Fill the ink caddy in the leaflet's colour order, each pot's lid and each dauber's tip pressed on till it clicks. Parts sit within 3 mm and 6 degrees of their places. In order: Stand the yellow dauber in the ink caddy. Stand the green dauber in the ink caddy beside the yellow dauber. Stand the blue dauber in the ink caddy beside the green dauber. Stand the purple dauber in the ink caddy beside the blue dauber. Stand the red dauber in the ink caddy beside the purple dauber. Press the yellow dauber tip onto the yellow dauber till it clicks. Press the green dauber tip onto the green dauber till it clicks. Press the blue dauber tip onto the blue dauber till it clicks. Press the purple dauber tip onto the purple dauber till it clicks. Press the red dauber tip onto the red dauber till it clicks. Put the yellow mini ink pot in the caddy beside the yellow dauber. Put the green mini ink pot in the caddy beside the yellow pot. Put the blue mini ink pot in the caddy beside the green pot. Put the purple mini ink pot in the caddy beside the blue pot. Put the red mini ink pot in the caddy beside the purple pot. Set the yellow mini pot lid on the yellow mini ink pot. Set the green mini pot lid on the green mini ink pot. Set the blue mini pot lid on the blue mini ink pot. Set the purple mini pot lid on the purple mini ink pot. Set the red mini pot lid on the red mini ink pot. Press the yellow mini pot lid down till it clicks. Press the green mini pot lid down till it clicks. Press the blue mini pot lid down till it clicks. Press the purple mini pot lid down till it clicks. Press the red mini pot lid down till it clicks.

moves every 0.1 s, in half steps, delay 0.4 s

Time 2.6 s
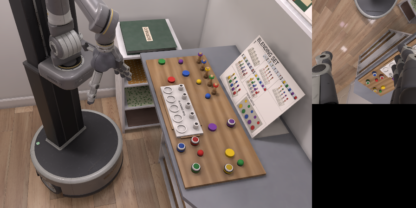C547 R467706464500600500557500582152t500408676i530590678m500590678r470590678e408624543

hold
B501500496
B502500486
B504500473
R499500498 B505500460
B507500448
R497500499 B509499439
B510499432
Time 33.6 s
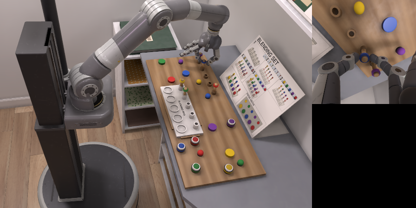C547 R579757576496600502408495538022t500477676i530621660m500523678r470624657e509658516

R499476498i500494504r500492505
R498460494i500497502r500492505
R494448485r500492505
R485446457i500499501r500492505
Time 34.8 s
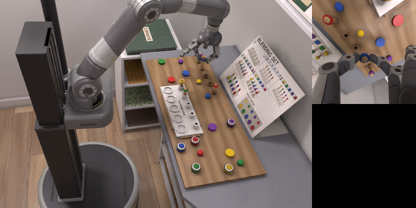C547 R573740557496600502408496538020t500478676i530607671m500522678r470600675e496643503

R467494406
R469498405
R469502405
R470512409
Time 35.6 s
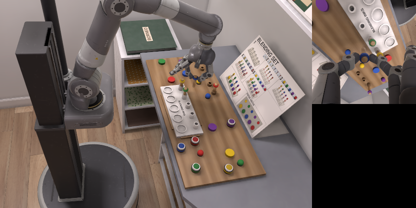C547 R559735515496600502408496538020t500478676i530607671m500522678r470600675e474629487

R500514496
R500506500
hold
hold
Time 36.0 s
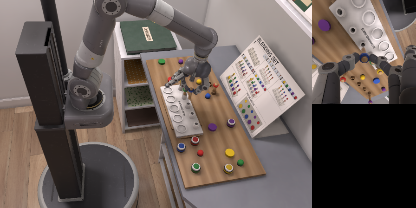C547 R555742502496600502408496539020t500478676i530607671m500522678r470600675e471628485

hold
R500500500
R500506500
R500510500
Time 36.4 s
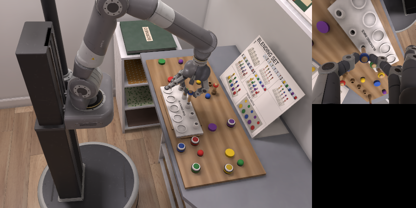C547 R555744501496600502408496539020t500478676i530607671m500522678r470600675e472628485

R500512500
R500510500
R500510500
R500510500
R500510500
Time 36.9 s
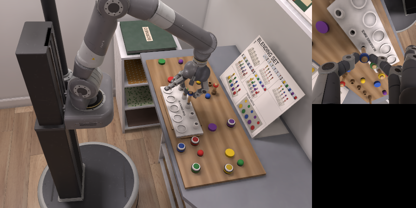C547 R555745501496600502408496539020t500478676i530607671m500522678r470600675e472629485

R500510500
R500510500
R500512500
R500512500
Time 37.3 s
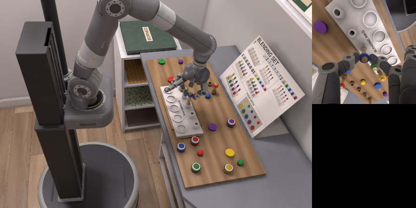C547 R555748501496600502408496539020t500478676i530607671m500522678r470600675e473629485

R500510500
R500510500
R500510500e503502507
R500510500
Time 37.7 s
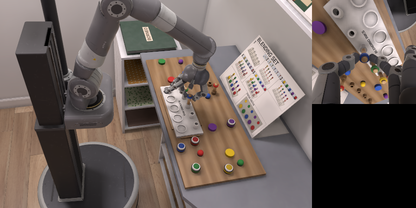C547 R555750501496600502408496539020t500478676i530607671m500522678r470600675e475629484

R500510500
R499510498
R499508498
R500504500
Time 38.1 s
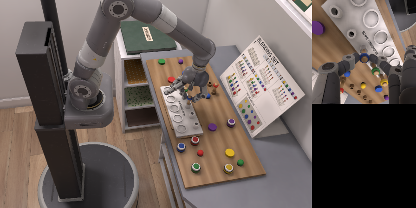C547 R555753501496600502408496539020t500478676i530607671m500522678r470600675e476630485

hold
hold
R500502500t500505498m500491497
R500500500t500499500i500501500m500499500
Rt500498500m500501500
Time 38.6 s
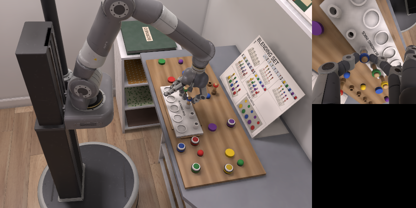C547 R555754501496600502408496539020t500478675i530607671m500522678r470600675e477630485

Rt500498500m500503500
Rt500497500i500501500m500504500
R500498500t500494500i500505497m500506500r500507496
R500486500t500494500i500510492m500504500r500514491
R501470504i500507495r500514491
R504460522r500513491
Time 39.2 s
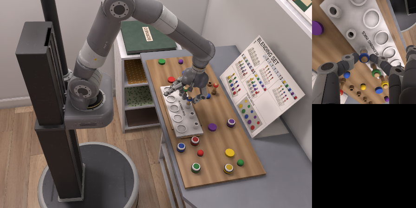C547 R555754501496600502408496539024t500476676i530607671m500524678r470600675e477630485

R511460543i500512490r500513490
R517468569i500509492r500510492
R520478589i500508493r500507494
R523486596
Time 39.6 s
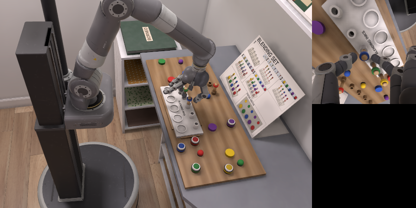C547 R555751502496600502408496539035t500470676i530612667m500528678r470610668e475630485

R523490596i500503497r500502498
R522490594i500505496
R523492596
R521496597i500503497
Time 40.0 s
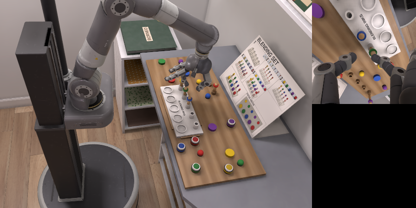C547 R558744516496600501408496539036t500469676i530619662m500529678r470623659e476630489

R521498597i500505496
R523498596
R523498596
R523500596
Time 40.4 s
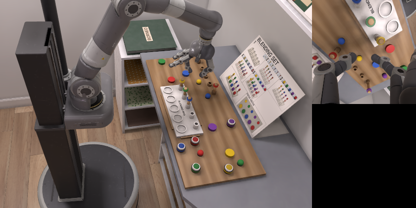C547 R563741537496600501408496539036t500469676i530621661m500529678r470625657e485635495

R523502596
R523504596
R522506594
R519510585
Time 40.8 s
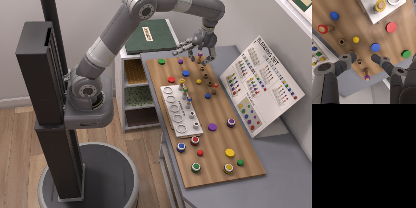C547 R568741559495600501408495539036t500469676i530623659m500529678r470625657e494642504

R515514571
R511518545
R506518521
R503510507
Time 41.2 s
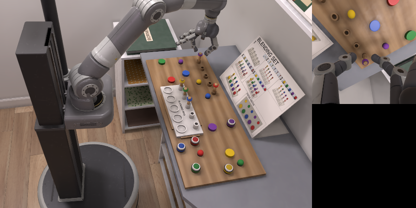C547 R573742580495600501408495539036t500469676i530624658m500529678r470625657e503653516

hold
hold
hold
hold
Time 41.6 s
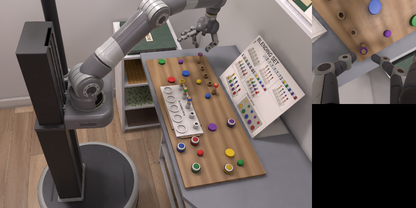C547 R576746591496600501408496539036t500469676i530624658m500529678r470625657e507661524

R502530499
R502556499
R500554500
R498530501502498499500
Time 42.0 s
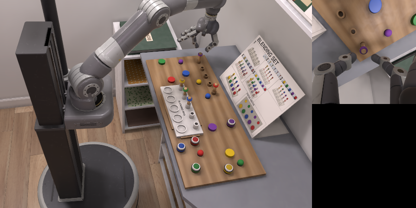C547 R576746591496600501408496539036t500469676i530624658m500529678r470625657e507661524

R497512499
hold
R500500500
hold
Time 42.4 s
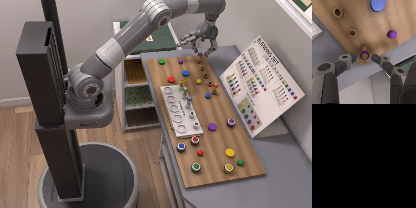C547 R576755591496600501408496539036t500469676i530624658m500529678r470625657e509663525

R500500500t500504500i500501499m500496500
R500504500t500505500
R500506500m500496500
Rt500505500m500496500
Rt500505500m500496500
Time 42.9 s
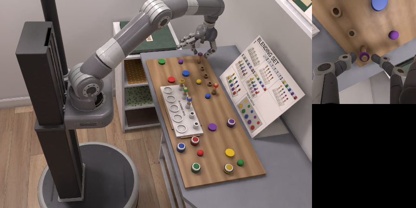C547 R576756591496600502408496538036t500469676i530624658m500529678r470625657e509663524

Rm500496500
Rt500499500m500499500
Rt500503499i500501499m500493498r500498502
Rt500508497i500497503m500487495r500493506
